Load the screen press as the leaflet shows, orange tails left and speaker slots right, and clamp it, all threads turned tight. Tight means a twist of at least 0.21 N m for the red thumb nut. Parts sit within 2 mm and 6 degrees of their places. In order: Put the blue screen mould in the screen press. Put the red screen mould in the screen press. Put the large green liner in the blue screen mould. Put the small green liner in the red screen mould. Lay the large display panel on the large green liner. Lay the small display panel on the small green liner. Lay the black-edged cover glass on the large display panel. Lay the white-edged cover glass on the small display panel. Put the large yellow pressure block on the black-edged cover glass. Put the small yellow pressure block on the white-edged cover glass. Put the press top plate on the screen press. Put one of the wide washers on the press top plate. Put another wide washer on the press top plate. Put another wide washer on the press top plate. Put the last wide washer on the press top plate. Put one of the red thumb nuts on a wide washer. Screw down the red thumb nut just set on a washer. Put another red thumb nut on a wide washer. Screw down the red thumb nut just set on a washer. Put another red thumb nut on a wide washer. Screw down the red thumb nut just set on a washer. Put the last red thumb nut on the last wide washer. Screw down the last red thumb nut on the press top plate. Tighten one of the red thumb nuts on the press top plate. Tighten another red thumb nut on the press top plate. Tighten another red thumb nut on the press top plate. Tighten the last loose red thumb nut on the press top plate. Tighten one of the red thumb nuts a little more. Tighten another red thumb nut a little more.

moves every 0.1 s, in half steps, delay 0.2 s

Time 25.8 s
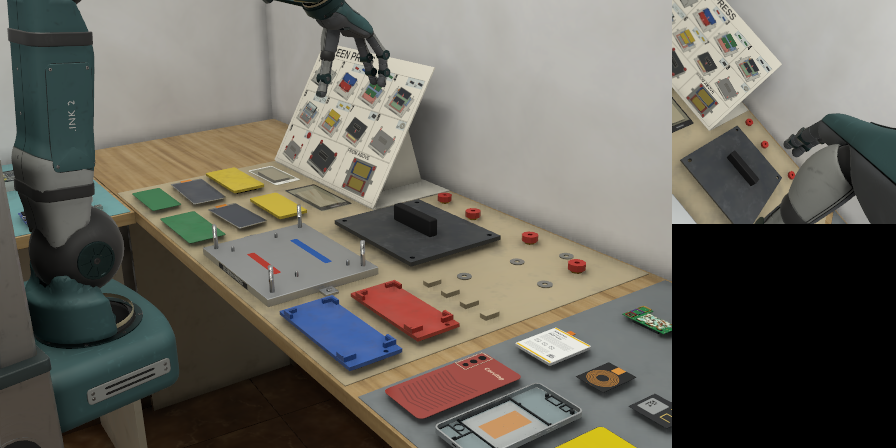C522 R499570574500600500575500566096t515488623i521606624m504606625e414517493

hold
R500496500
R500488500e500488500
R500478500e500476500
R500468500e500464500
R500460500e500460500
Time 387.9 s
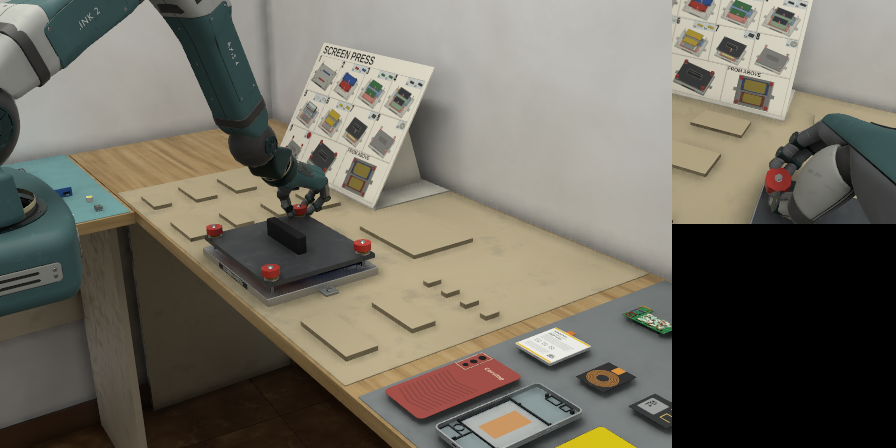C522 R475632602480585548591499541019t508532622i525564626m507567626e436513524

R500498504472468479500m500504500
R498496510451438465500t498496500m500501500
R496496511446422455500
R492496510455416449500t499499500
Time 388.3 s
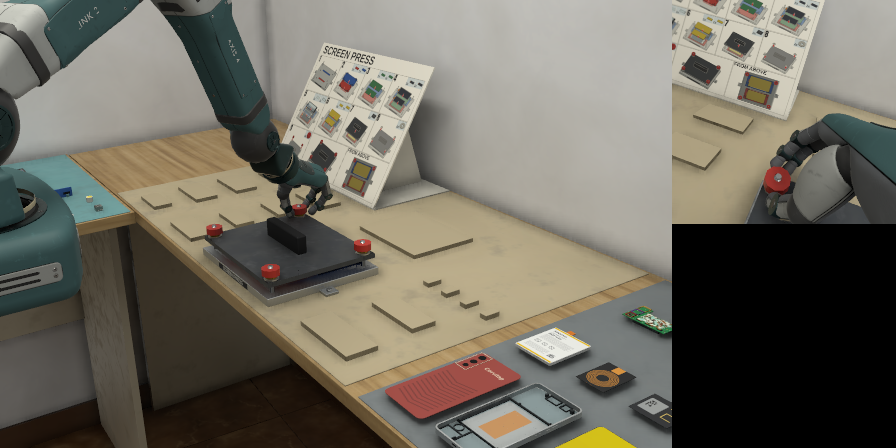C522 R475632602481591537587498550027t509528622i525567625m507572626e436513524

R489496507467416445500
R489500502475416440500t501500501i500502500m500499500
R487504500485418432500t504499501
R488506498493426431500t506499501
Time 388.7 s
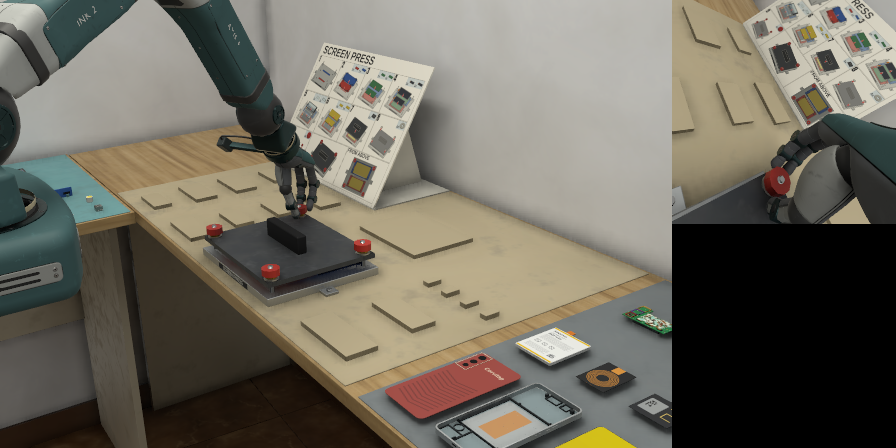C522 R475632602508600499541498591029t507526622i524567625m507572626e434513525

R492502497497456456500t505498501m499499499
R496500499499484485500t504499501
hold
R500502500500500500500i499501500
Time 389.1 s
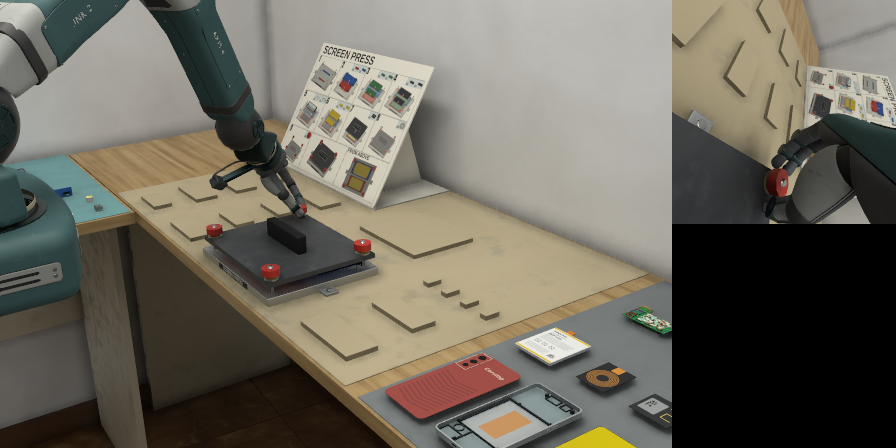C522 R474632602549587506490499600030t513525624i524569625m507571626e431512526

hold
R500496500t500498500i500502500m500501500
R501476498
R499460491
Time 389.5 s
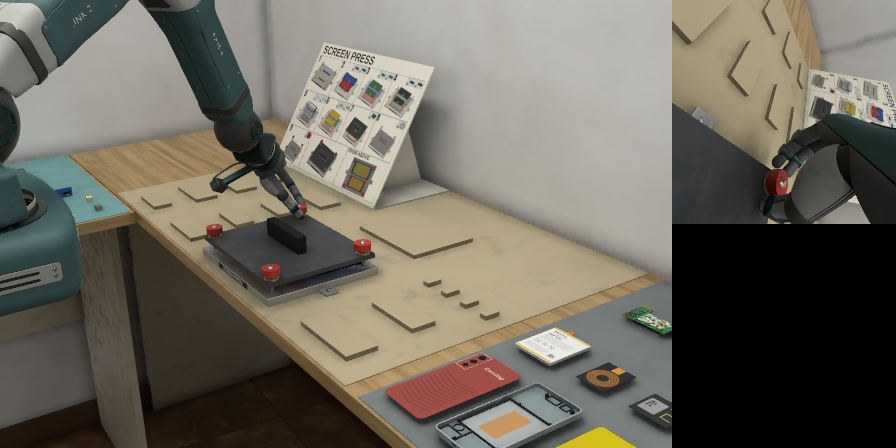C522 R474632602551586507489499599031t515524624i524570625m506570625e431512526

R496458460500504500500
R493466427500506500500
R492480407499508502500
R491494397499510502500
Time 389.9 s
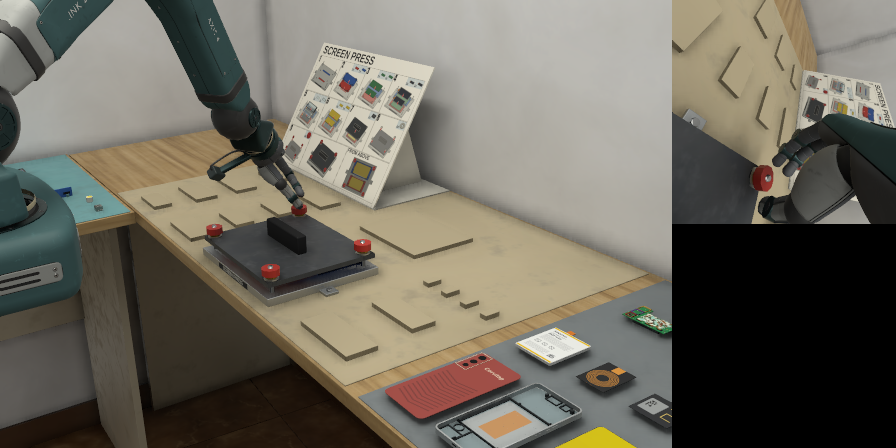C522 R473625599551586506490499599034t514522624i524571625m506571625e430506522

R492500395499510502500
R493502393499510502500
R493502393499512502500
R493500393499512502500
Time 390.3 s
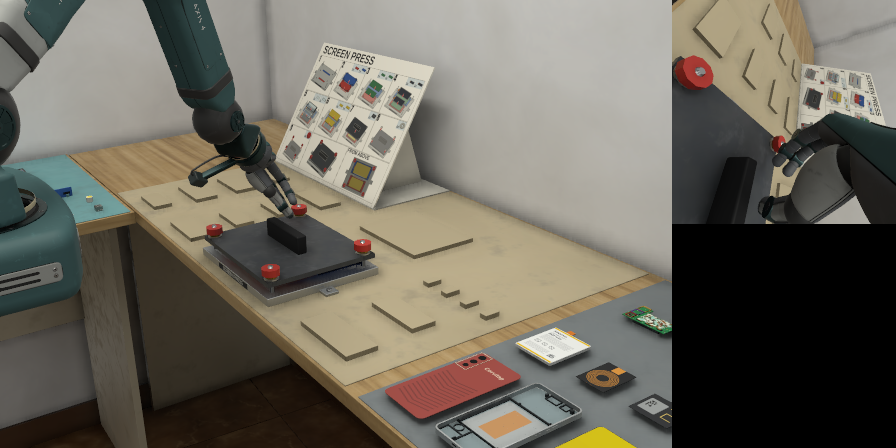C522 R471622577550587503497498600034t514522624i524571625m506571625e429496514

R493500393499514502500
R494502395499514502500
R495504404499514502500
R496508418499512502500
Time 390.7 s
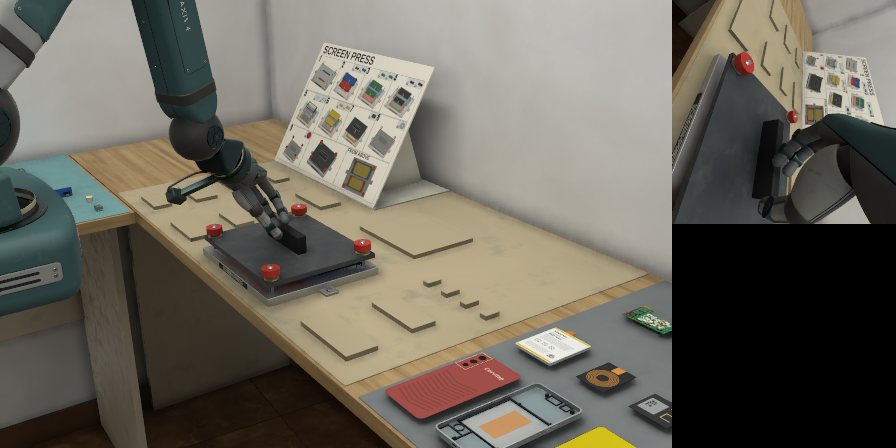C522 R468623554549587499506498600034t514522624i524571625m506571625e430490507

R497524444497508501500
R501540468497506501500
R503540486
R502530494
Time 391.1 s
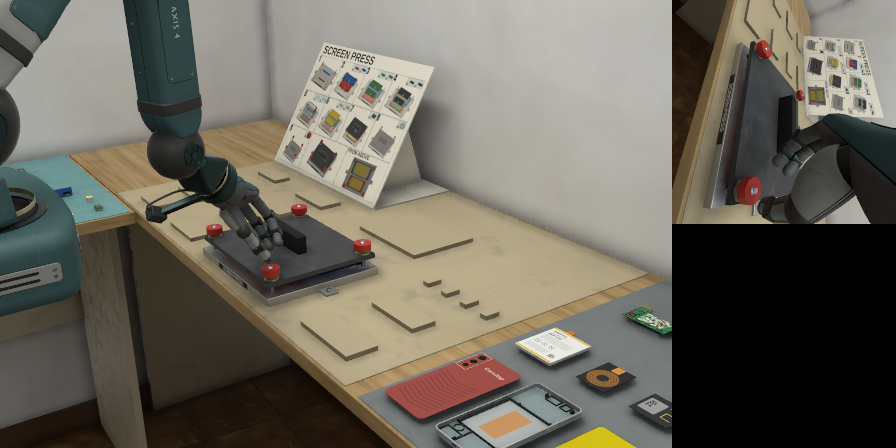C522 R466625537548588495515498599034t514522624i524571625m506571625e434490503

R501516498
hold
hold
Rt501505500i500496500m500496500
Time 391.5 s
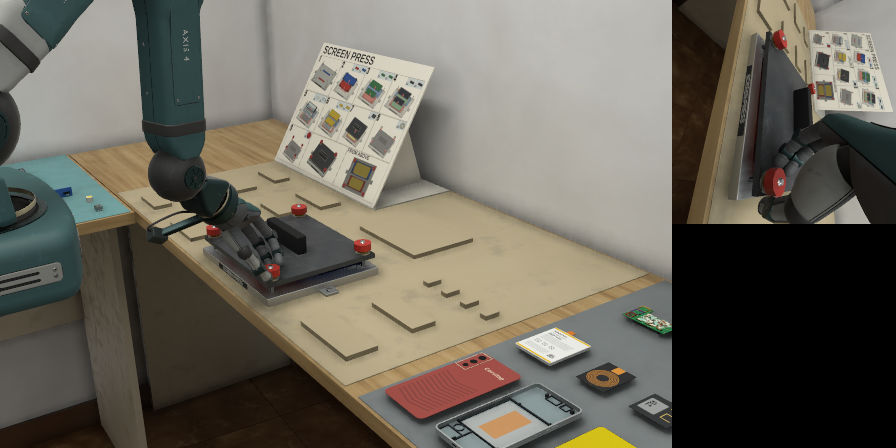C522 R466631535548588494516499599034t514522624i524571625m506571625e438496507

R500504500499498497500i500491500
R500504500500498500500t500505500m500496500
R501504498500506506500t500501500i500496500m500496500
R507502498508532531500t500499500i500497500m500496500
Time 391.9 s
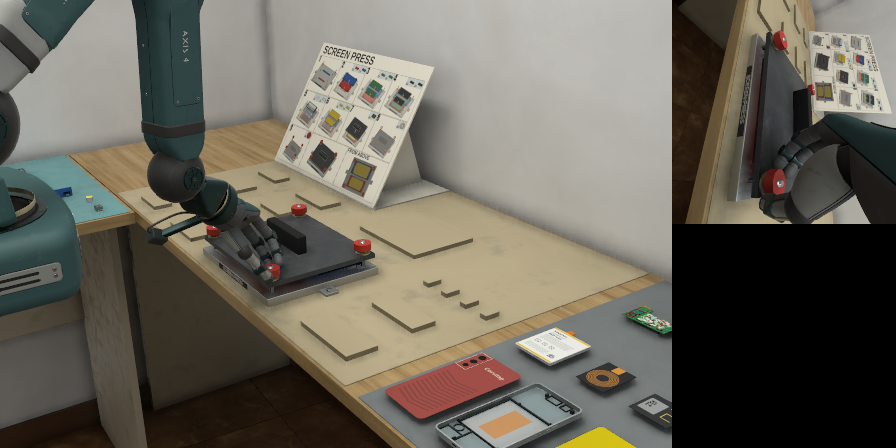C522 R466631536548587494515498599027t515526624i523567625m506568625e438496507

R511502498517562553500t501501500i500501500m500499500
R514500497527578559500t502513497i500496499m500497498
R513500494534584553500t503524493i499491497m500492496
R510500491541584545500t503525491i498488496m500489495
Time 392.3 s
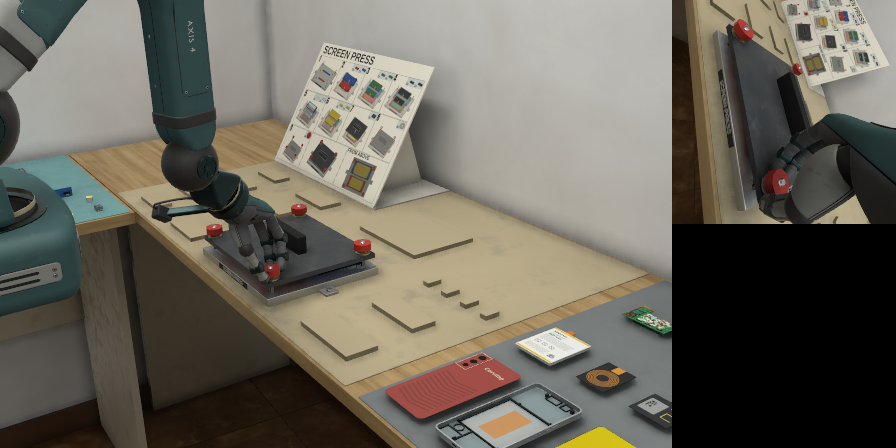C522 R466632536521598492546497589024t515526625i524564625m506565625e438493505

R509500488549584540500t504522493i498490497m499489496
R506504485558582532500t507523492i498489497m499487496
R504504484563574526500t511525491i497488496m499486495
R502504488544546514500t514524491i497487495
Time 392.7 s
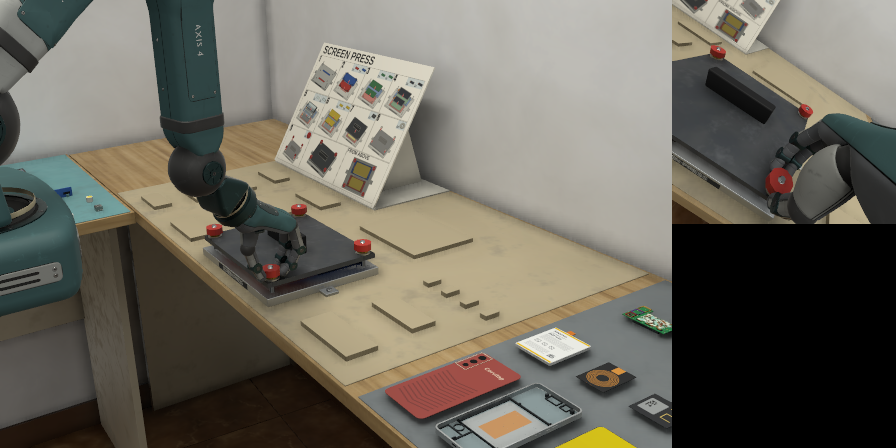C522 R467632536491597524590497543019t508530623i524563625m506565624e441494502

R502504494517518506500t512517495i498490496m499492497
Rt505505499i499497499m499497499
Rt501498500i500501500m500501500
R503502499498500499500t502496500i500503500m500503500
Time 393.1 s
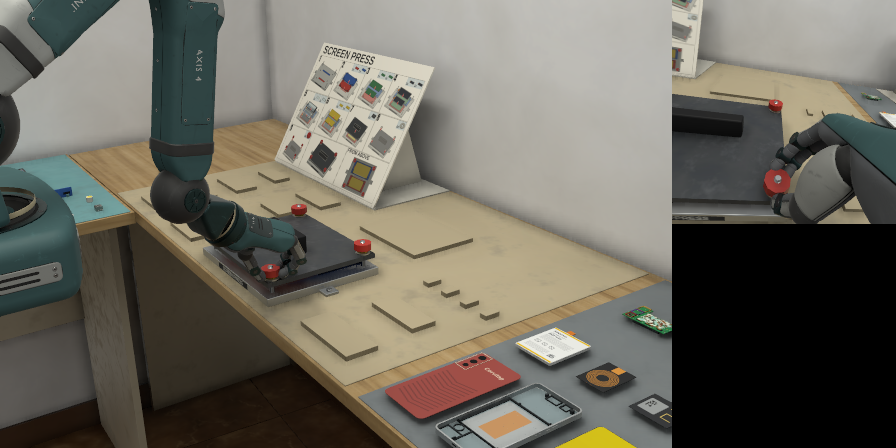C522 R467632535494587550599498516018t505532622i524563625m507565624e446500505

R500500500492494497500t502496501i500504500m500505501
R500498506467468490500
R502496511444438479500i500502500
R500494513440422471500
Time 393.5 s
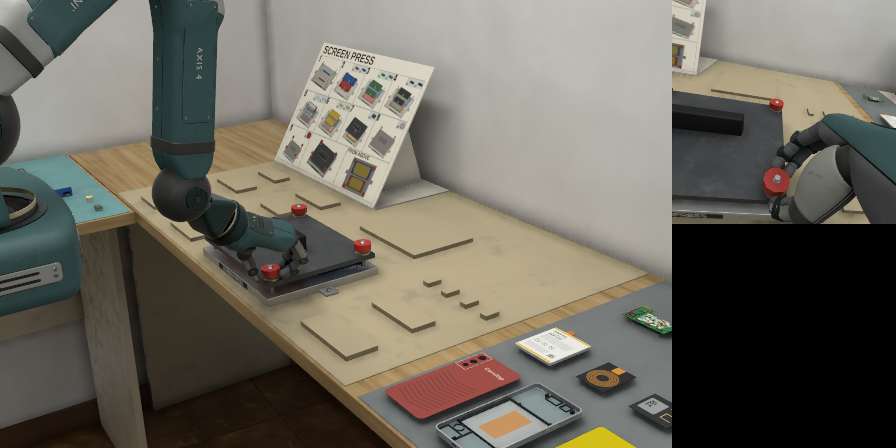C522 R467632535493589545598498521025t506527622i524567625m507567624e446500504

R496494511447418465500
R493498508456416458500t504499501i500502500m499499500
R490502505460416451500t506498501m499500500
R487504501470418442500t506498501
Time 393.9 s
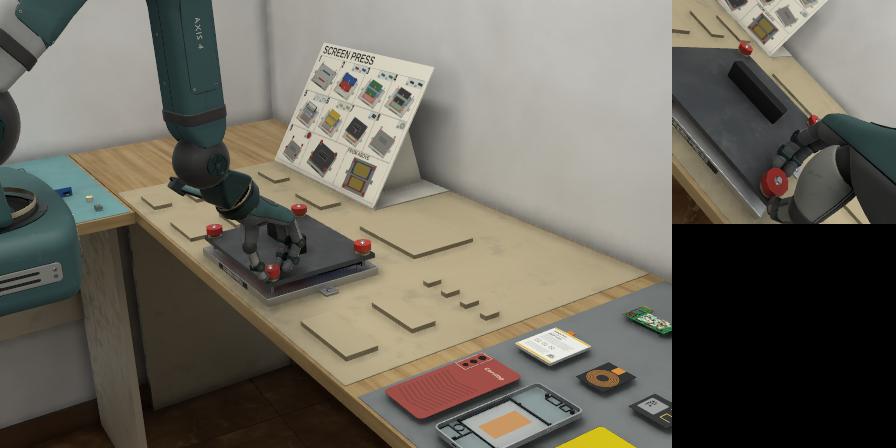C522 R467631535503600501569497572028t507526623i524568625m507570625e439493502

R485504501478426439500t504499500
R491502501487454461500t503499500i499500500
R497504501495484485500
hold
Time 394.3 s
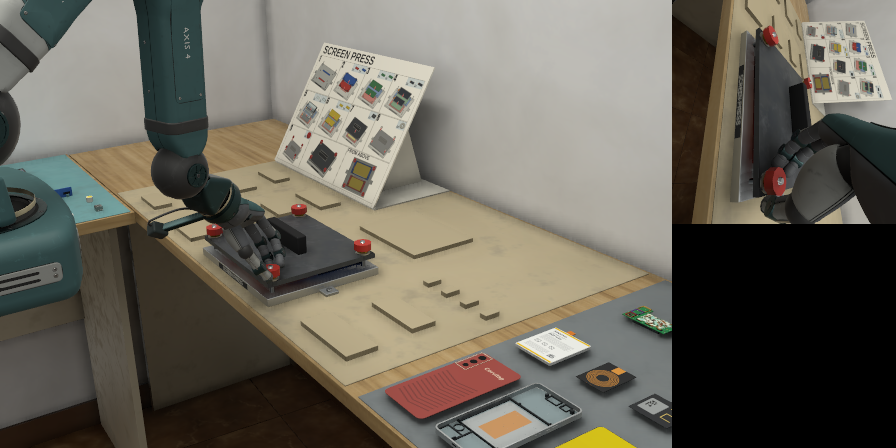C522 R466631535546589494518498598030t513524624i524569625m506570625e438495506

R500502500
R500498500t500497500i501504500m500503500
R501480498i501505500
R501458498501502503500t500494500i500508500m500506500
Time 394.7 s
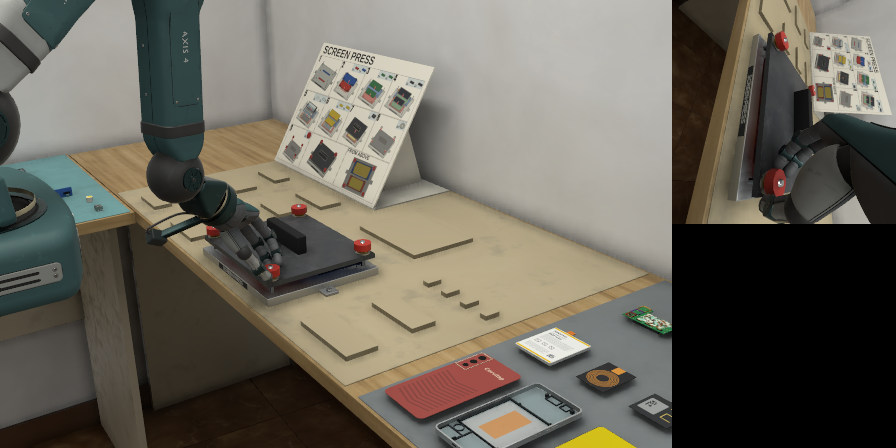C522 R466631536549587494515498599031t515524624i523569625m506570625e438496508

R503444499503510510500t500483500i500517500m500517500
R504440500507518515500t501477500i500522500m500523500
R504444500509524521500m500518500
R504452500511526523500
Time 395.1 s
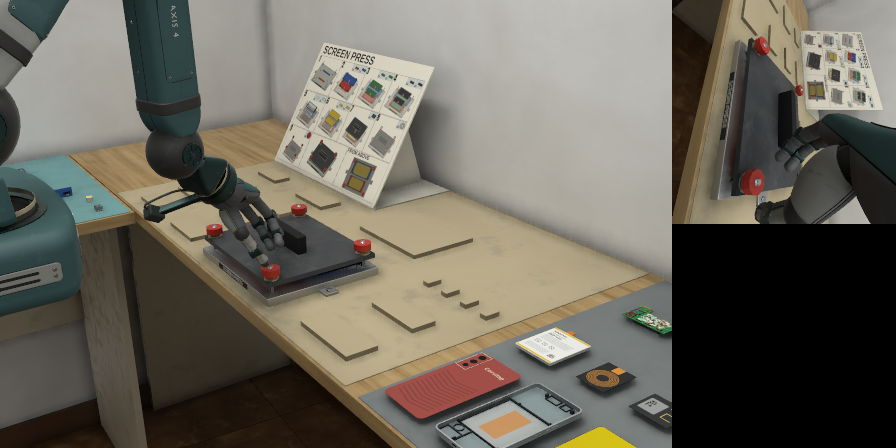C522 R466622535544589493520497598056t515512624i524584625m506583625e433488502

R504456500511528521500
R504458500509528521500
R504458500509528522500
R504458500509528521500
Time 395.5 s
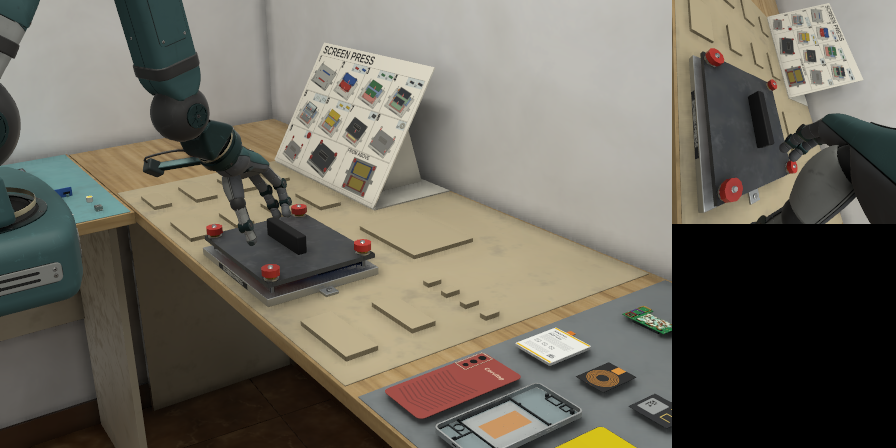C522 R466612535528596494540494592083t515498624i524596625m506596625e425479491

R505458498509528521500
R505458498510528519500
R504464500509524516500
R503470499506520513500
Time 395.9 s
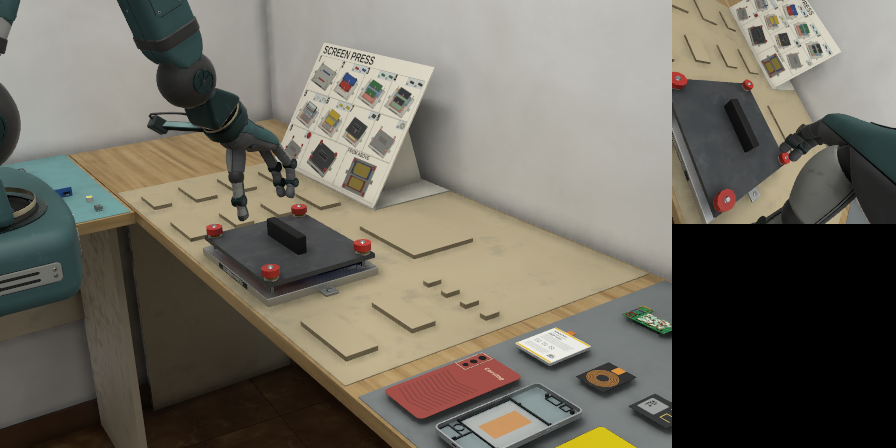C522 R466603535511599497559496581084t515498624i524596625m506596625e419474483

R503480499503514510500
R501488498502508507500
R500494500501504503500
hold
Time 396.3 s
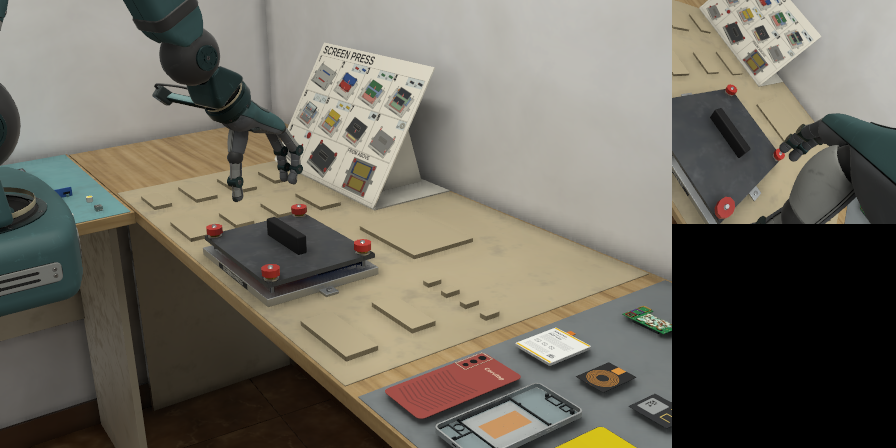C522 R466597535502600500569498572084t515498624i524596625m506596625e414471478

hold
hold
hold
R503500499
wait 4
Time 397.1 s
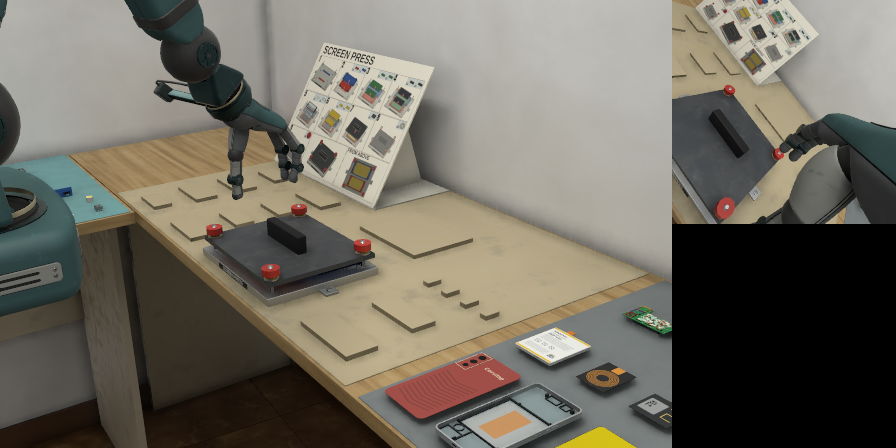C522 R467597535501600501570498571084t515498624i524596625m506596625e414471477

hold
hold
hold
hold
